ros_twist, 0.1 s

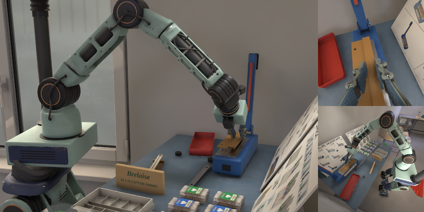R 627 121 114, 23 70 -68, 95 -31 1, 21. Base. Camera 512 -1081 463, -13 97 -20, 99 13 -1

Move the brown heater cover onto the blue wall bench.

twist: {linear: {x: -0.045, y: -0.019, z: 0.052}, angular: {x: 0.00, y: 0.00, z: 0.00}}
gripper: {position: 0.010}
cmd_vel: {linear: {x: 0.000, y: 0.000}, angular: {z: 0.00}}
